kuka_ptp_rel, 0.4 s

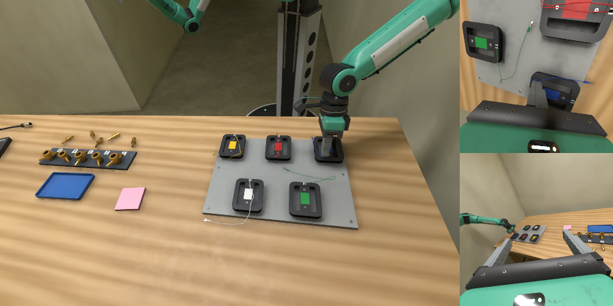R joints 25 29 7 114 -85 77 -26, 575 -231 404, 40 90 -16, 90 -42 -15, 110. L joints 61 76 -91 98 -120 55 160, 531 545 51, 25 16 -95, -78 -55 -30, 0. Torso joints 718. Camera 1005 724 586, -40 -55 -74, -71 70 -13

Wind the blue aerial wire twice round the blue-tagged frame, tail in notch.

R: PTP_REL {A1 0.07, A2 0.05, A3 0.02, A4 -0.09, A5 0.05, A6 0.03, A7 -0.01}
L: PTP_REL {A1 -0.07, A2 -0.09, A3 0.12, A4 -0.73, A5 0.25, A6 2.01, A7 1.37}
